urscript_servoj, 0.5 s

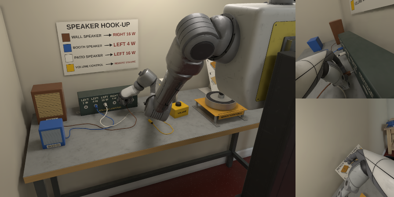R joints 16 58 15 138 -138 88 -66, 552 -313 461, 68 54 -50, 56 -82 -12, 104, tips 9 -10 133, 25 112 135, 7 113 135, -11 113 131. L joints 29 8 -19 65 -24 -89 121, 704 309 55, 34 1 -94, 4 -100 0, 0, tips 18 -41 123, 19 -63 124, 7 -50 66, -11 -47 59. Torso joints 921. Base. Camera -482 576 675, 85 -29 -43, -32 -95 1
servoj([0.2829, 1.0070, 0.2550, 2.4020, -2.4025, 1.5426, -1.1519]) # right
rq_move(0) # right
set_thumb([0.009, -0.010, 0.133]) # right
set_index([0.025, 0.112, 0.135]) # right
set_middle([0.007, 0.113, 0.135]) # right
set_ring([-0.011, 0.113, 0.131]) # right
servoj([0.5130, 0.1444, -0.3244, 1.1415, -0.4105, -1.5602, 2.1057]) # left
rq_move(255) # left
set_thumb([0.018, -0.041, 0.123]) # left
set_index([0.019, -0.063, 0.124]) # left
set_middle([0.007, -0.050, 0.066]) # left
set_ring([-0.011, -0.047, 0.059]) # left
set_torso([0.921])
set_base([0.000, 0.000, 0.0000])

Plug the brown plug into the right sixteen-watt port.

servoj([0.2859, 1.0056, 0.2501, 2.3976, -2.4052, 1.5414, -1.1534]) # right
servoj([0.5671, 0.1421, -0.3212, 1.0501, -0.3948, -1.5220, 2.1192]) # left
set_thumb([0.022, -0.067, 0.109]) # left
set_index([0.024, -0.040, 0.110]) # left
set_middle([0.007, -0.049, 0.067]) # left
set_base([0.000, 0.000, -0.0001])
